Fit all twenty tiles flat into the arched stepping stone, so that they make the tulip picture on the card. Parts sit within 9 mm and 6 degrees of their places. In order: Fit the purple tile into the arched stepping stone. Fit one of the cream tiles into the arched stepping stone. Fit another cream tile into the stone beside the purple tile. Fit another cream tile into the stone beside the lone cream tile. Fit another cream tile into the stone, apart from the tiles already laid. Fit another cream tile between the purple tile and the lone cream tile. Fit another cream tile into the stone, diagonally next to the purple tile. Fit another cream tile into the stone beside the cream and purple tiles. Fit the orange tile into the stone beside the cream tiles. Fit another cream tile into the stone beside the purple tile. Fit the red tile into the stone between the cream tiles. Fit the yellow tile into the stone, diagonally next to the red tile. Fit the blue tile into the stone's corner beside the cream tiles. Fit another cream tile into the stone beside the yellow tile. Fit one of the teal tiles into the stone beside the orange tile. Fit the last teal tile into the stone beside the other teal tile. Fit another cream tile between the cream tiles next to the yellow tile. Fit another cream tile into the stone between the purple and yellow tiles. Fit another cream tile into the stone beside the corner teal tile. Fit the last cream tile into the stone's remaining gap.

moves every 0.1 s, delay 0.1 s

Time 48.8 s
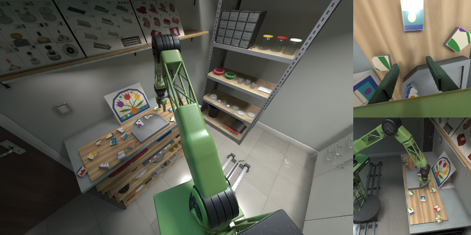C544 R464699479500600500568500427066e485543412

R549507526500509499500
R536514519500508499500
R521520512501506500500
R509517505501504500500
R503509501
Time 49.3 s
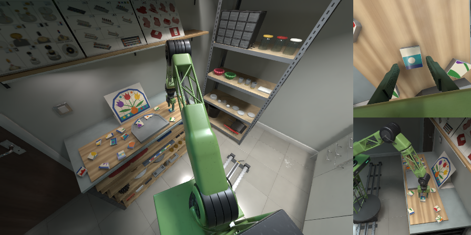C544 R484706490500600500557500418066e500549421

R500504499500501500500
hold
hold
hold
hold
R500504501
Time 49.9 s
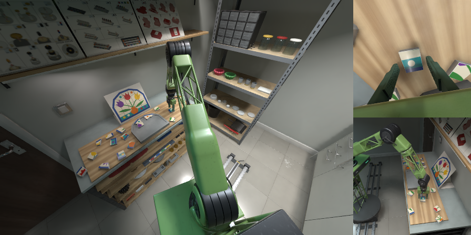C544 R484707490500600500555500417066e500551422

R501507501500500500492
R501509500
R500508500
R500506500
R500505500
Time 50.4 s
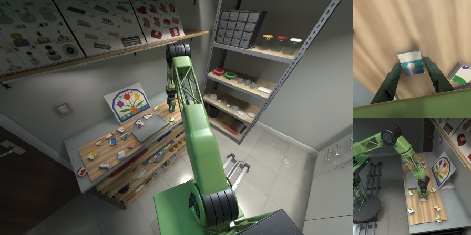C544 R484711490500600500555500417058e500554424

hold
hold
R500500500500500500480
hold
hold
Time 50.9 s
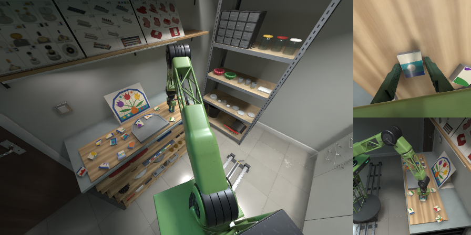C544 R484712490500600500555500417058e500555424

hold
hold
hold
R500494500
R499487499500499500500
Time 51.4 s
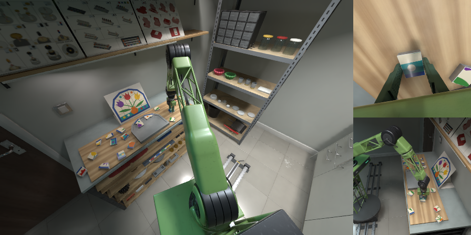C544 R485712490500600500555500417049e500555424

R497474496500495500500
R493465490500489500500
R485469476500481500500
R476479464500475500500
R471490456500473499500
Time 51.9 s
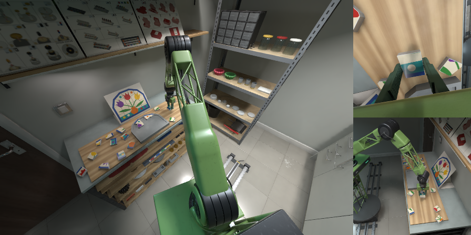C544 R480698482499600500572501431049e496540414

R469496453499472499500
R469499453499471500500
R469500453499471500500
R469499453500472500500
R469500453500472500500
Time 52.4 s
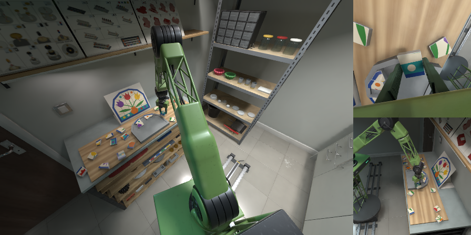C544 R464696459500600500596500473049e485533405

R469500453499472500500
R469499452499472500500
R469500453499472500500
R470500453499471500500
R470500455500471500500
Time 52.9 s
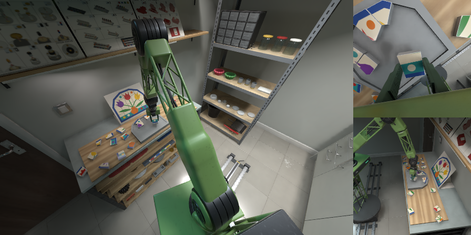C544 R447696433500600500596500527049e470527393

R472501457500473501500
R478506466499477500500
R485509477499482500500
R492509488500489500500
R497506495500495500500
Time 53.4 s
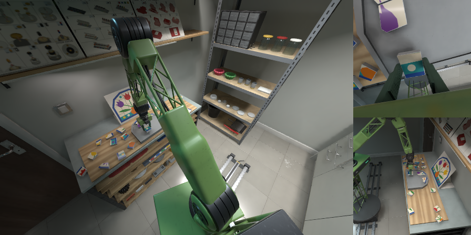C544 R434698413500600500574500568049e456526383

R499503498500498500500
R500501500
hold
hold
hold
hold
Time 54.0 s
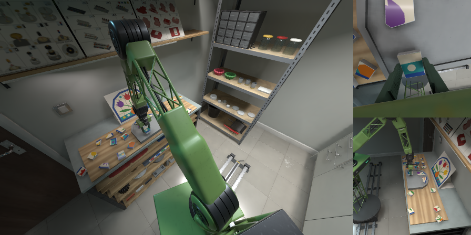C544 R434700412500600500570500571049e455527383

R500500499
R501500499500499500500
R501502500
R500504500
R499505500
R500505500
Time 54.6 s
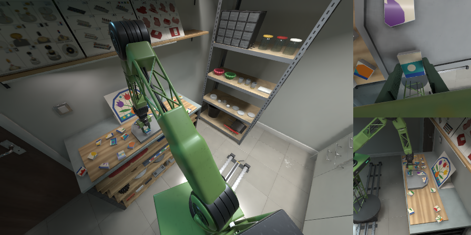C544 R434702412500600500570500572049e454528384

R500505500
R500505500
R500505500
R501505500
R501503499
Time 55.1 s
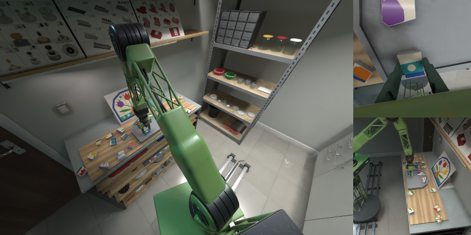C544 R434705412500600500570500572049e453530385

R501501498
hold
hold
R500500500
hold
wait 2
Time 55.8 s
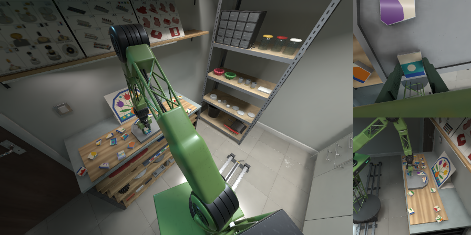C544 R434705411500600500570500572049e453531385

R500499500500500500510
R500500500500500500507
R500500500
hold
hold
hold
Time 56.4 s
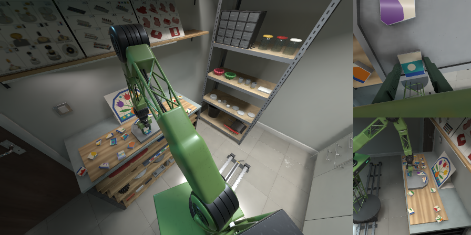C544 R434705411500600500570500572056e453531386

R501496500
R503491501500501500500
R509486506500507500500
R515485513500515500515
R523489520500525500500
R528494524500534500500
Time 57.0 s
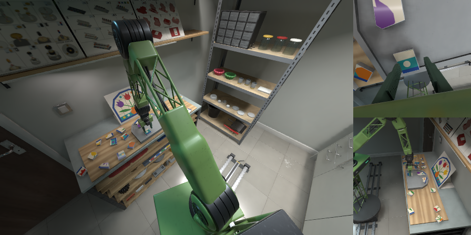C544 R438700414500600500577500563056e458526385

R530498526500538500500
R531500526500539500500
R531500526500539500500
R531500526500539500500
R531500526500540500500
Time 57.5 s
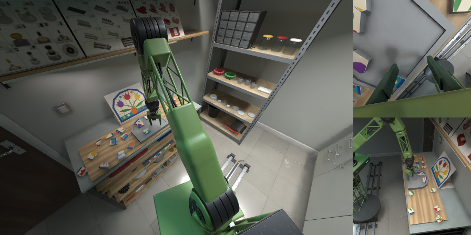C544 R454698428500600500600500498071e472526393

R530500526500539500500
R530500526500539500500
R531500525500539500500
R531501526501539500500
R530502526501539499500
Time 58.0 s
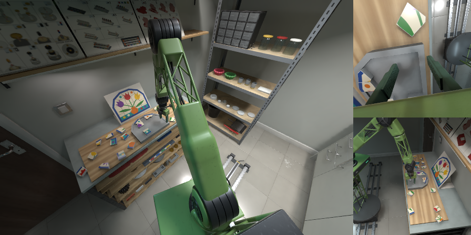C544 R472698444500600500566500425071e489528403

R528507523500539499500
R525513521500538500500
R517517515500532500500
R509516508500524500500
R503512502501516500500
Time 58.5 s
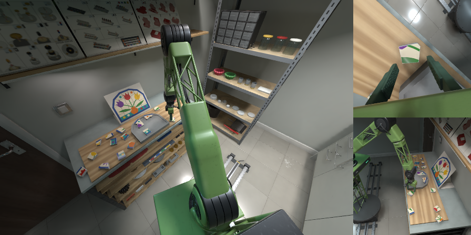C544 R484703454500600499509499400071e497534410

R501507500501508500500
R500502500500503500500
hold
R500500500
hold
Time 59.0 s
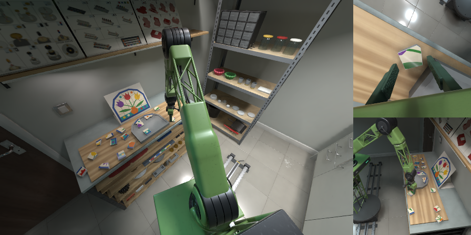C544 R485707455500600500493500400071e497537412

hold
hold
R500504500
R500507500500500500490
R500509500
R500509499
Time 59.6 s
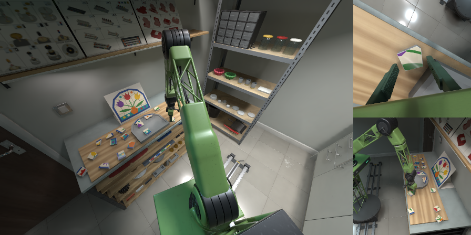C544 R485709455500600500493500400066e497538413

R500507500
R500504500
hold
R500501500500499500480
hold
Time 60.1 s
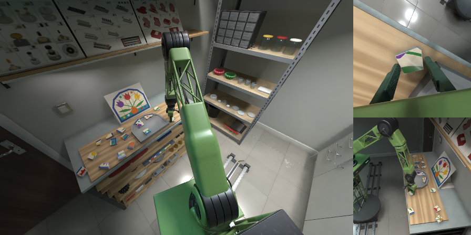C544 R485712455500600500494500400059e496540414

hold
hold
hold
hold
R500495500
R499488500500499500500
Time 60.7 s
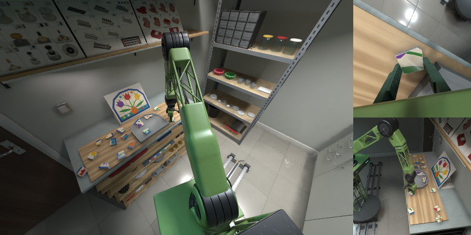C544 R485712455500600500494500400052e497541414

R497477498500493500500
R493469496500484500500
R482469489500473500500
R470475483500463500500
R461486479500459500500
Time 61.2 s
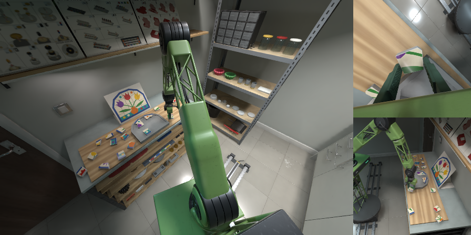C544 R480698451500600500525500403052e495531407

R458495477500458500500
R457500476500458500500
R457500476500458500500
R457500476500457500500
R457500476500457500500
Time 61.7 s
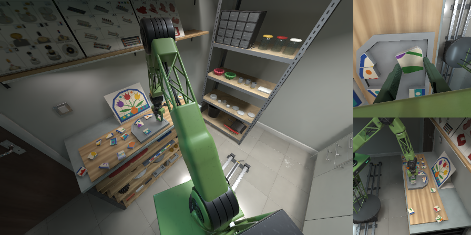C544 R457696438500600500588500452052e478527397

R458500475499458500500
R458499475499458500500
R459501477500458500500
R461503479500459501500
R469506483500465501500
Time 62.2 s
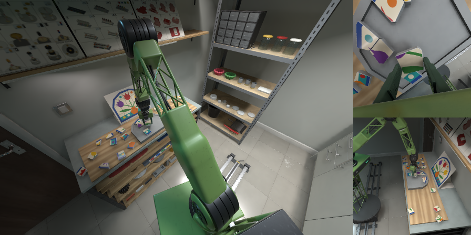C544 R432697424500600500593500538052e458527386

R479508488500473500500
R489508494500483500500
R496506498500492500500
R500503500500497500500
R500501500
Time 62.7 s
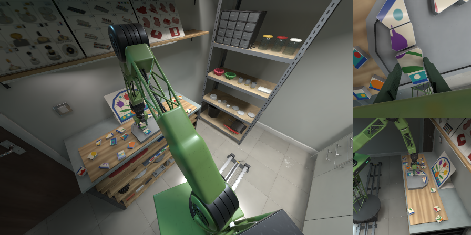C544 R426700421500600500578500563052e452530385

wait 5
R500500500
R500501500
R500503499
R500504499
R500505500
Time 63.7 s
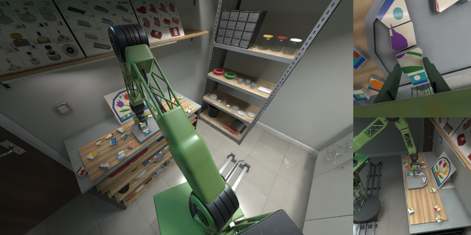C544 R426701420500600500578500563052e452531385

R500505500
R500505500
R500505500
R500505500
R500505500
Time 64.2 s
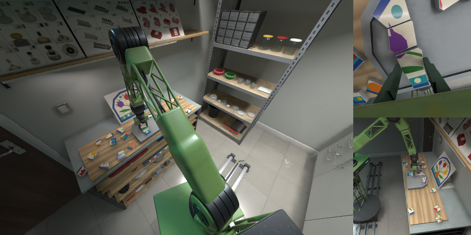C544 R426704421500600500578500563052e451533386

R500504500
R499502501
R499501501
hold
hold
hold
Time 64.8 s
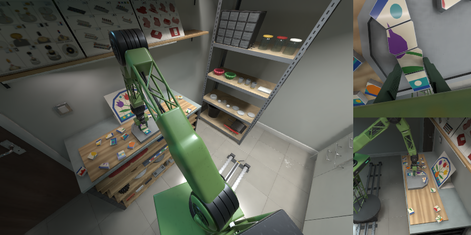C544 R425706421500600500578500563052e450534387

R500500500500500500510
R500500500500500500507
hold
hold
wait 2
R501494500
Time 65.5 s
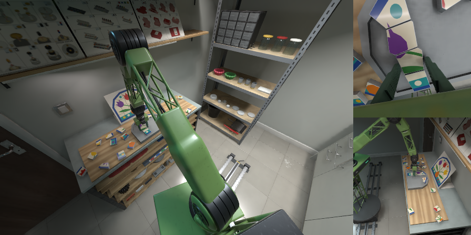C544 R425706421500600500578500563059e450534387

R503487503
R509480513500498500500
R517479525500497500508
R525487537500495500500
R531495546500494500500
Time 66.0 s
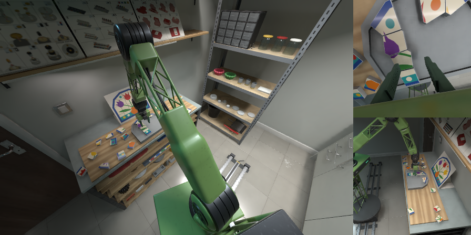C544 R431697429500600500576500565062e456529387

R533501550500493500500
R534500550500492500500
R534499549500492500500
R534501550500493500500
R534501550500493500500
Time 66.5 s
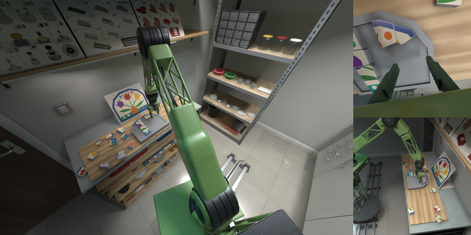C544 R451697458500600499565501576067e476535403

R533500549501492500500
R533500549501492500500
R533501549501493500500
R534500550501493500500
R534500549500492500500
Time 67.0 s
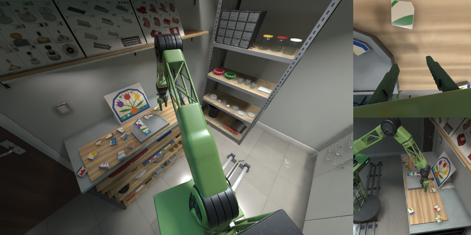C544 R467697483500600500554501584067e488542413

R534500550500492500500
R534501549501493500500
R533500549501493500500
R533500549501493500500
R533501550501493500500
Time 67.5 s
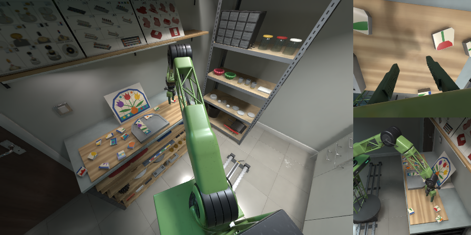C544 R486697510500600499542501591067e502555425

R534501549501492500500
R534501549501492499500
R533501549500493499500
R532506548500493500500
R529512543501493500500
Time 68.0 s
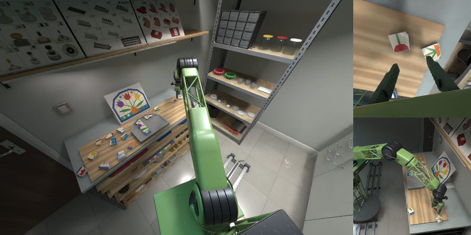C544 R506698540500600499527501596067e517581438

R519519529501494500500
R508523515501495500500
R503519506501497500500
R501511502
hold
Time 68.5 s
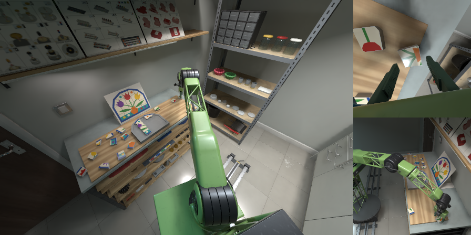C544 R512707548500600500519500598067e520597443

hold
hold
hold
R500501500500499500500
hold
R500500500500500500500
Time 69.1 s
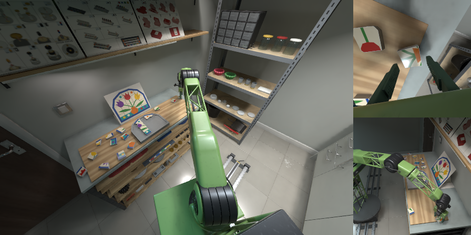C544 R511707548500600500519500598067e520597443

hold
hold
R499504499
R498507499500499500500
R499509500
R500509500
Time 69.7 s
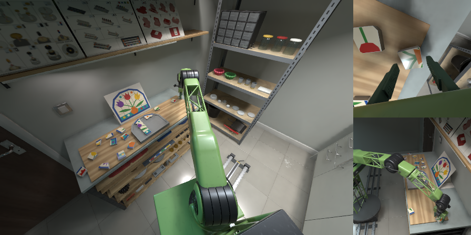C544 R511709548500600500518500598067e520597443

R500507500
R500504500
hold
R500500500500500500470
hold
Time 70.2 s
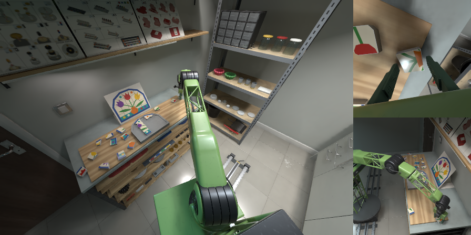C544 R511712548500600500518500598067e520599444

R500501500
hold
hold
hold
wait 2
R500494500
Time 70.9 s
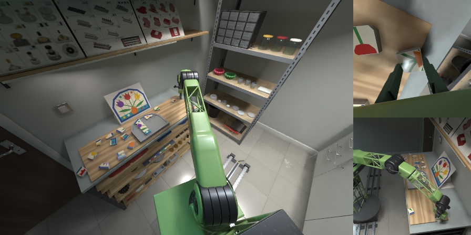C544 R511712548500600500518500598048e520600444

R499485499
R497471495500504500500
R492464488500510500500
R482469473500518500500
R472481459500524500500
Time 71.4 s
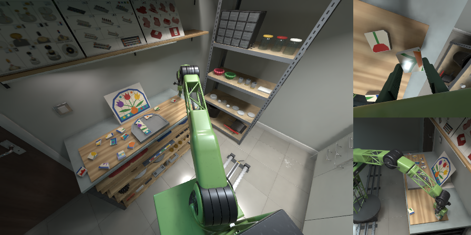C544 R508700544500600500528500596048e519589441

R467491451499526500500
R467496449499526500500
R467499449499526500500
R466499449499527500500
R466500449499527500500
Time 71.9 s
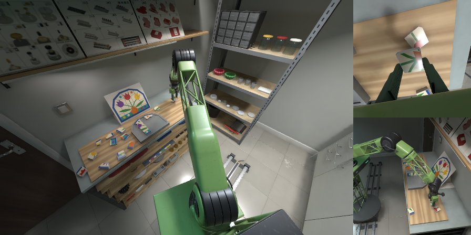C544 R489696514500600500574500567048e505558427

R466500449499527500500
R466499449500527500500
R466499449500526500500
R467500449499526501500
R467500450499527501500
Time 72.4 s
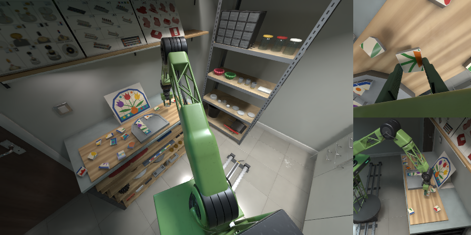C544 R472696489500600501596500527048e495546418

R466499450499527500500
R466499449499526500500
R467500449500526500500
R467500449500527500500
R466500449499527500500
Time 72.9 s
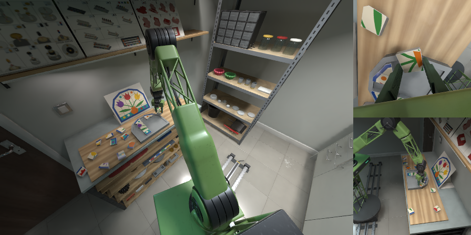C544 R454696461500600501597500476048e480536405

R466499450499527500500
R468500451500527500500
R470501454500525500500
R476505464500521501500
R483509475499517501500
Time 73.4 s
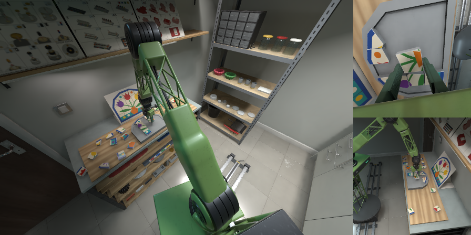C544 R437697435500600501574500433048e465529392

R491510486499511500500
R496507494500506500500
R499503499
hold
hold
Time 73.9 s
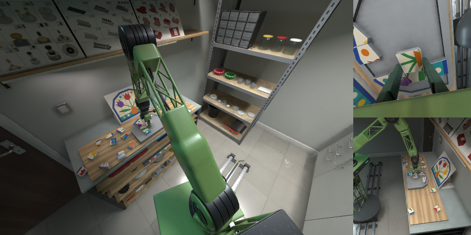C544 R433700429500600500563500423048e459531390

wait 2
R500500500
R500502500
R500503500
R500504500
R501505500
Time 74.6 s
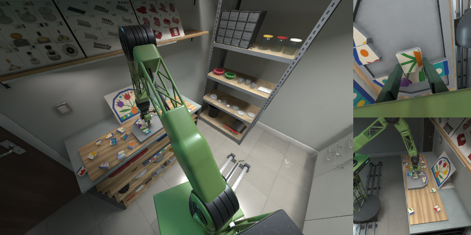C544 R433701429500600500564500423048e459532391

R500505500
R500505500
R500505500
R500505500
R500505500
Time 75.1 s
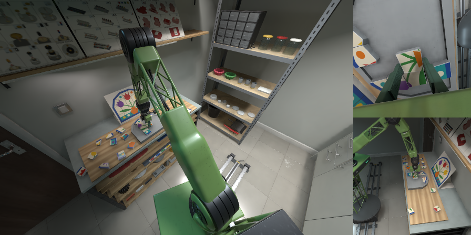C544 R433704429500600500564500423048e458534392

R500504500
R499502499
hold
R499500499
hold
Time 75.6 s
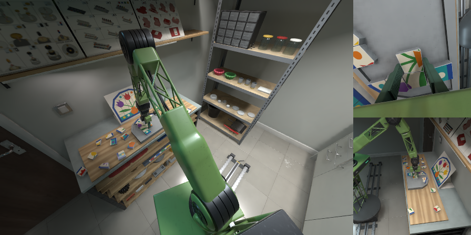C544 R433706429500600500564500423048e457535393

hold
hold
R500500500500500500510
R500500500500500500507
hold
hold
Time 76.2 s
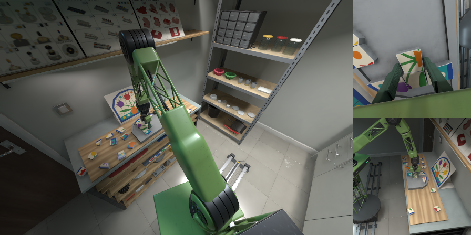C544 R433706429500600500564500423055e457535393

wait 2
R500492500
R500484500
R500475500
R500473500
R500478500
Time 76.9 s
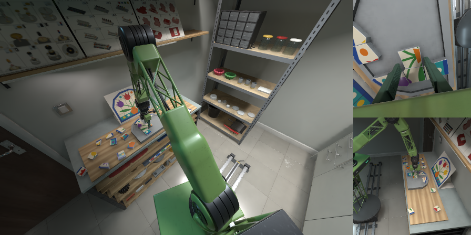C544 R433698429500600500564500423055e460528388

R501488500
R500496500
hold
hold
hold
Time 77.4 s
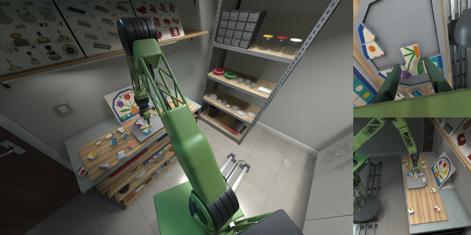C544 R433693429500600500564500423055e461526387

hold
B501497505
B504492514
B507486525
B508480534
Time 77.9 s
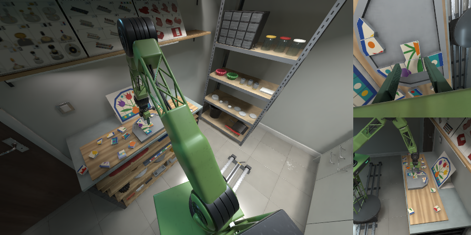C544 R433693429500600500564500423055e461526386

B510474543
B512468552
B512462559
B512457565
B511453571
